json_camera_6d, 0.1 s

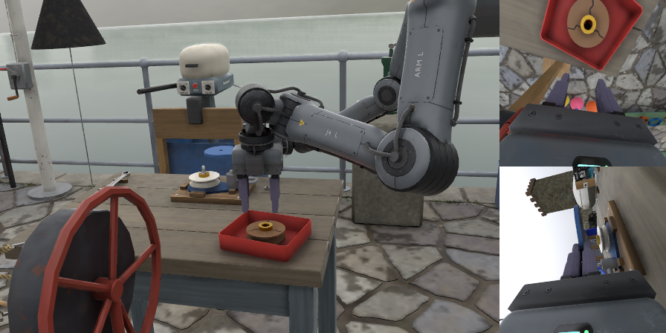R -20 -50 1485, -95 14 -28, 5 95 30, 8. L 22 78 984, 6 95 31, 99 0 -17, 50. Base. Camera 507, -6 -95 -30
{"right": {"position": [-0.020, -0.050, 1.485], "rotation": [-0.310, -0.270, 0.912, 0.055, 0.952, 0.300], "gripper": 0.008}, "left": {"position": [0.022, 0.078, 0.984], "rotation": [0.160, -0.314, 0.936, 0.986, -0.004, -0.170], "gripper": 0.050}, "base": [0.000, 0.000, 0.000]}

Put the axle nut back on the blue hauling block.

{"right": {"position": [-0.020, -0.052, 1.486], "rotation": [-0.309, -0.272, 0.911, 0.049, 0.952, 0.301], "gripper": 0.000}, "left": {"position": [0.022, 0.078, 0.986], "rotation": [0.160, -0.312, 0.936, 0.985, -0.004, -0.170], "gripper": 0.050}, "base": [-0.001, 0.013, 0.073]}
